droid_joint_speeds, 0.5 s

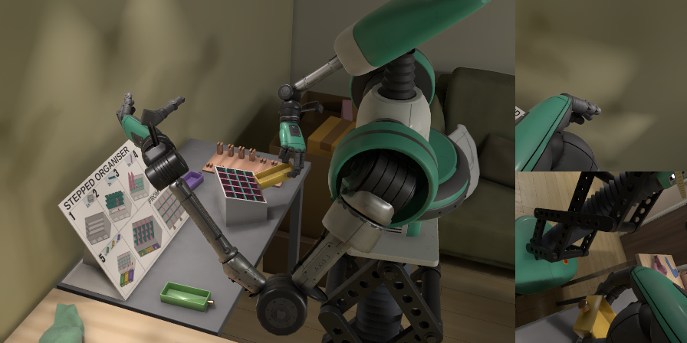R joints -7 94 -29 102 132 -62 -142, 278 -377 912, 23 15 -96, -55 84 0, 45, tips 15 15 125, 24 75 125, 6 76 125, -10 42 56, -22 42 51. L joints 29 24 -5 113 83 -53 71, 500 75 1333, -4 -98 17, -99 7 13, 96, tips 15 12 123, 21 -106 124, 4 -106 125, -13 -107 122, -28 -104 102. Torso joints 377. Base. Camera 41 1158 1920, 18 -82 -55, -98 -22 1

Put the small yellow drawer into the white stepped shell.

[0.00, -0.37, -0.11, -0.45, -0.21, -0.10, -0.28, 0.68, 0.000, 0.000, 0.000, 0.000, 0.000, 0.000, 0.000, 0.000, 0.000, 0.000, 0.000, 0.000, 0.000, 0.000, 0.000, 0.00, 0.00, 0.00, 0.00, 0.01, 0.00, 0.00, 0.00, 0.000, 0.000, 0.000, 0.000, 0.000, 0.000, 0.000, 0.000, 0.000, 0.000, 0.000, 0.000, 0.000, 0.000, 0.000, 0.000, 0.000, 0.000, 0.000]
